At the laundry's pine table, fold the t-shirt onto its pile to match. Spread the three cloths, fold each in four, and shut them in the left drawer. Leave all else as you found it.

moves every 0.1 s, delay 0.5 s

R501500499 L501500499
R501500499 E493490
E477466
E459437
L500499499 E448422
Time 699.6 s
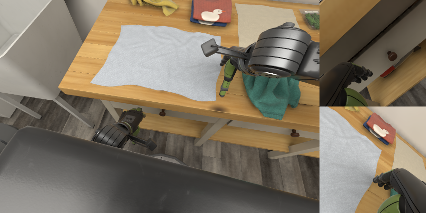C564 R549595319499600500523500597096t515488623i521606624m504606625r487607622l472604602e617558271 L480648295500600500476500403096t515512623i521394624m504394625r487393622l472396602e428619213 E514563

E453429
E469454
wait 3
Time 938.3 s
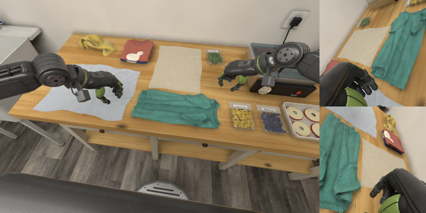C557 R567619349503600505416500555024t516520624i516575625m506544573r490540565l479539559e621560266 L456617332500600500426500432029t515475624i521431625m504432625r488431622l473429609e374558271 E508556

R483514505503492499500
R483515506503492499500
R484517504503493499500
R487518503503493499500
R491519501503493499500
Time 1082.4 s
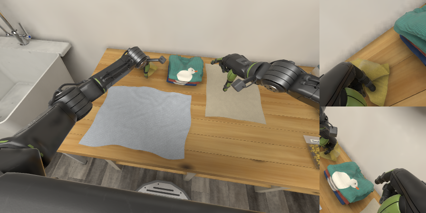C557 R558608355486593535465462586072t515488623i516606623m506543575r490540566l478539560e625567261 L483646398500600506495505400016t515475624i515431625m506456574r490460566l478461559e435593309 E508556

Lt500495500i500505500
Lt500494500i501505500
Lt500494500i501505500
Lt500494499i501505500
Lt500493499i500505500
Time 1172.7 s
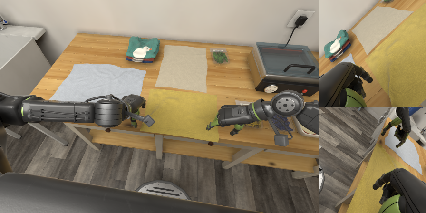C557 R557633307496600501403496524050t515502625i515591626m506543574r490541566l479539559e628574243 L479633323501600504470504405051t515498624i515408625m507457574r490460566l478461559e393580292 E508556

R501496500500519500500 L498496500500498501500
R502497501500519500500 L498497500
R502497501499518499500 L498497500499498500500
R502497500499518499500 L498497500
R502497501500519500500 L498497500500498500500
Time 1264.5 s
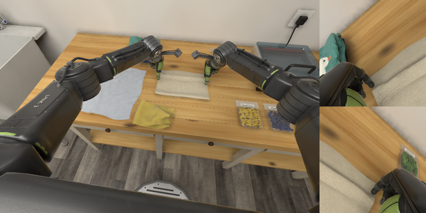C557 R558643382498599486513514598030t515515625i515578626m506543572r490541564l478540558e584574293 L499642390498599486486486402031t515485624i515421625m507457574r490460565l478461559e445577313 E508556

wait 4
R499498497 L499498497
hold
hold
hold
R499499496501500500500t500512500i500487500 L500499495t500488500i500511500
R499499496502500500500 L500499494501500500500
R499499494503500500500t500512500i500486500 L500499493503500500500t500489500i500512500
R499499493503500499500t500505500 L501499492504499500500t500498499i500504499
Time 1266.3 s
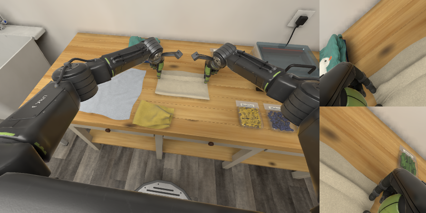C557 R557642382499599489513511599010t515529625i515563626m506544574r490540566l479539560e587574292 L500642389498599490487489401011t515472624i515435625m507456574r490460566l478461559e442578313 E508556

R498500495503500499500 L501500494503500499500t501490497i501508497m500500499r500500499l500500499
R499500496502500500500 L500499496502500500500t499507502i498492503m500500501r500500501l500500501
Lt499506502
L500499497i499493502
L500500497
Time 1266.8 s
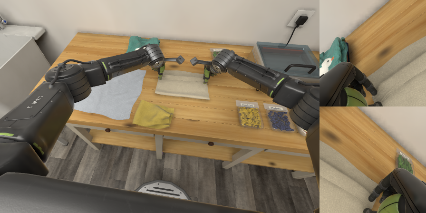C557 R556642380499600498513502599006t515532624i515561625m506544574r490540566l479539560e592575289 L501642386499600498487498401000t516465623i516443624m506456574r490460566l479461559e438578313 E508556

hold
hold
hold
R499499497
L499499497
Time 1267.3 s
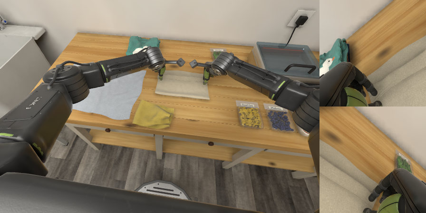C557 R556642379500600501513499599005t515532625i515561625m506544574r490540566l479539560e593576288 L502642385500600501487501401004t515467624i516440625m506456574r490460566l478461560e437579312 E508556

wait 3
R500501497 L499501497
R500503497 L499503497
R499505497 L500505498
R499506498 L500507498
R499507498 L499507497
R499507498 L499507497
R499505497 L499505498
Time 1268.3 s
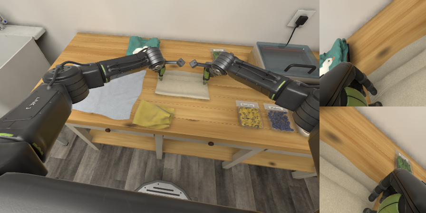C557 R556642379500600501513499599005t515532625i515561625m506544574r490540566l479539560e593576288 L502642385500600501487501401005t515468624i516439625m506456574r490460566l478461560e436579312 E508556

R500503497 L499503498
hold
Ri500500501
Li499498501
R500504497
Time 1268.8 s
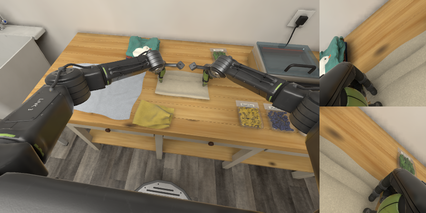C557 R555646379500600501513499599005t515532625i515561625m506544574r490540566l479539560e592577288 L502645385500600501487501401005t515468624i516439625m506456574r490460566l478461560e437581312 E508556

R500504497t500494499i499507500 L499503498t501506500i499491501
R500504498t500480499i499522500 L499503499t501521499i499476500
R500504499t500464498i499538498 L499503500t501536498i499460498
R501503500t501461497i501543497 L500503500t501539497i501458496
R501503501t501469495i502534494 L500503501t500531495i501468494
R501502501t501482496i502519495 L500502501t501519495i501488497
R500500500t500499501i500499501 L499499500t499508498i499509503
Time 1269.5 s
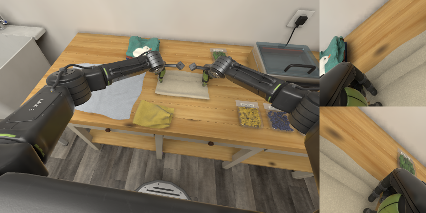C557 R555646379500600501513499599008t515530624i515562625m506544574r490540566l479539560e592578289 L502646386500600501487501401008t515470624i515438625m506456574r490460566l478461560e438581312 E508556

R499498499t499519505i499478506m500499499r500500499l500501499 L499498499t499500500i499515504
R499498500t500533504i500465505m500500497r500500497l501500497 L500498500t499487504i500513503
R500500500t501544500i501456500m500500497l501500497 L500499501t499485505i500510502
R501502500t502541495i502461494m500500497r500500497l501500497 L500500501t500471504i501522501m500500498r500500498l501500498
R501503500t502531492i502474491m500500497r500500497l501500497 L500500501t501464501i502532498m500500497r500500497l501500497
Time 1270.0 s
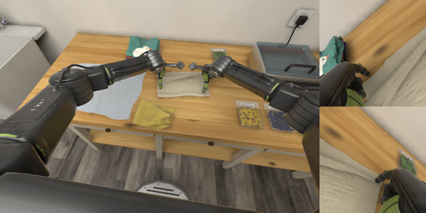C557 R556647380500600501513499599077t516485620i517610620m506544574r490540566l479539560e591578288 L502647386500600500487500401077t517515620i516390621m506456574r490460566l478461560e439581312 E508556

R500502501t501516495i501488495m500500497r500500497 L500501501t501472500i501522498m500500497r500500497
R500500501t500502500i500499501m500500497r500500497l500500498 L499503500t501482497i501511497m500500497r500500497l501500497
R500499501t499498501i499502502m500500497r500500497l500500498 L499503500t501490498i500505499m500500497r500500497
R500500500t499497501i499503502m500500497l500501498 L499502500t500495499i499503500m500500497r500500497l501500498
R500500500m500500497r500501498 L500501500t500499500i499500501m500500497r500500497l500500498
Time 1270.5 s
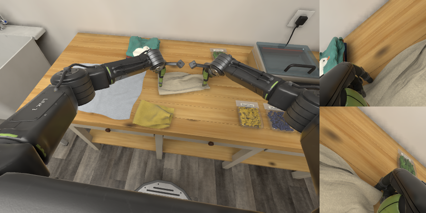C557 R556646382500600501513500599009t516529624i517561624m506544571r490540563l479539557e590578290 L503646388500600501487501401053t515502624i515413626m506456574r490460566l479461560e441581312 E508556

R500500500t500498501i500502501m500500499r499502499l500501500 L499501500m500500497
R500500500t500498501i500502501m500500501r499501501l500501501 L499501500r500499499l500499499
R500500500t500498501m500500503r500500502l500500502 L500501500t499501501i499499501m500500501l500499500
R500501500t500498501i499502501m500500504r500500503l500500503 L500501500i499498501m500500503r500499502l500499501
R501501501m500500504r500500503 L500501500m500500504l500500502
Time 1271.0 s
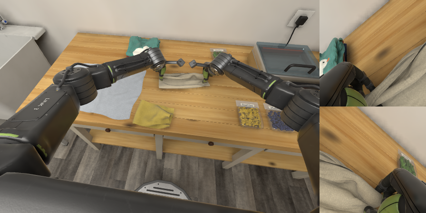C557 R556646384500600501513499599001t516535622i516558623m507544566r491540558l479539553e588578290 L503646390500600500487500401010t516472623i517438623m506456568r490460561l479461555e442581312 E508556

Rr500500503l500500502 L499501500i500501500r500500503l500500502
R500501499m500500502r500499502l501499502 Li500501500m500500503l500501502
Rm500500502r500499502 Lr500500502
Lm500500502l501500502
Ri500501500m500500502l500500501 Lr500500501
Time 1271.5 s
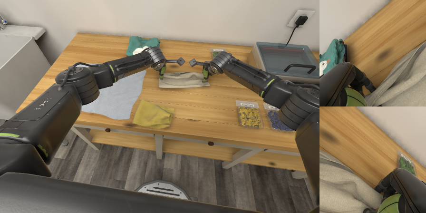C557 R556646385500600501513499599007t515530624i516561625m507544568r490541560l478540555e586578292 L503646392500600500487500401014t515475624i515435625m506456568r490459560l479460554e444580313 E508556

Rr500500501 Lm500500501
R499498497 L499498498r500501501
R500494497e491496505 L499494498m500500501
R500487497 L499488497
R499480497 L499481497
R499479497t500499500 L499478497
